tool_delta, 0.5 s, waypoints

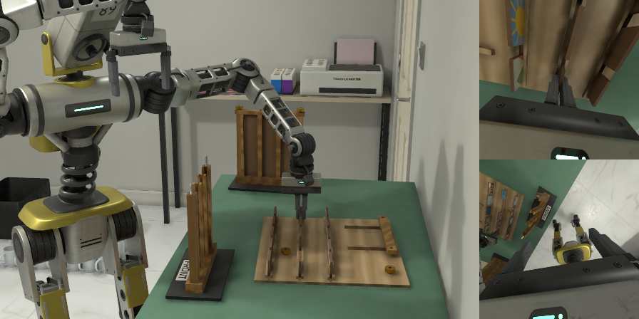R -216 273 1400, 0 100 0, -81 0 -58, 110. L 168 723 1762, 0 100 -1, -100 0 9, 5. Base. Camera 762, 0 30 95, 100 1 0

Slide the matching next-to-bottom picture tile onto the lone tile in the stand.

L509505440500500500501 B500500500
